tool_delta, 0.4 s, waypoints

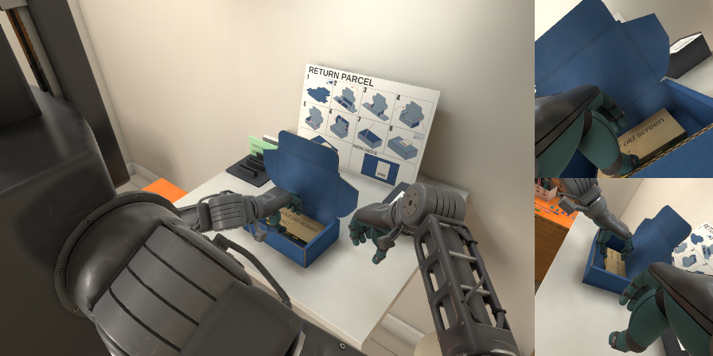R 162 588 546, -2 100 6, -44 -6 90, 41, tips 15 19 124, 21 75 126, 4 75 126, -13 75 122. L 8 656 726, 29 91 30, -64 42 -65, 43, tips 15 -17 124, 21 -75 125, 4 -75 125, -13 -76 121. Base. Camera 1525, -4 58 81, 100 8 0

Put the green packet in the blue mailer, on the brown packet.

R500500500500500500501t500500500i500499500m500499500r500500500 L442483464491500501490t500492499i500504500m500502500r500503500
